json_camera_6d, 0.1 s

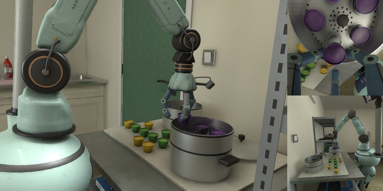R 127 68 767, -4 98 19, -78 9 -62, 53, tips 0 -33 146, 24 17 147, -36 21 147. Base. Camera 394, 3 -98 -19
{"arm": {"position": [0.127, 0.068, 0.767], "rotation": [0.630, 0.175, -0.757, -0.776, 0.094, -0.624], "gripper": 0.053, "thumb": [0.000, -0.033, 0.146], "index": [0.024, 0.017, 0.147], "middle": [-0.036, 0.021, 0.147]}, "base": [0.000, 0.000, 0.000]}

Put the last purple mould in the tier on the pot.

{"arm": {"position": [0.127, 0.073, 0.767], "rotation": [0.632, 0.171, -0.756, -0.774, 0.097, -0.626], "gripper": 0.038, "thumb": [0.000, -0.029, 0.145], "index": [0.021, 0.012, 0.146], "middle": [-0.035, 0.021, 0.147]}, "base": [0.000, 0.000, 0.000]}
